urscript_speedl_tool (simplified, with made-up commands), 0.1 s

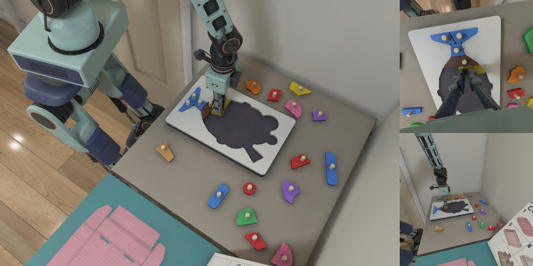R 59 840 608, 0 100 0, 44 0 90, 10. Base. Camera 1634, 0 86 52, 100 0 0

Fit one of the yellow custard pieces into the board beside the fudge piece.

speedl(in_tool([-0.001, 0.000, 0.004, 0.00, 0.00, 0.00]), a=5)
rq_move(217)
set_base([0.000, 0.000, 0.00])
